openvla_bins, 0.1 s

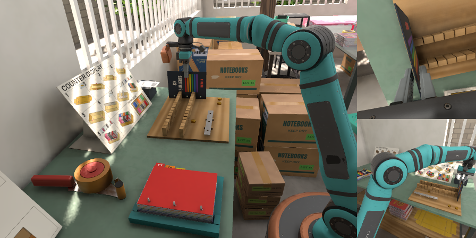R 40 -224 1180, 5 87 48, -20 48 -85, 13. Base. Camera 1369, -5 -86 -51

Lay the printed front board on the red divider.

128 128 127 129 128 127 0 128 128 128
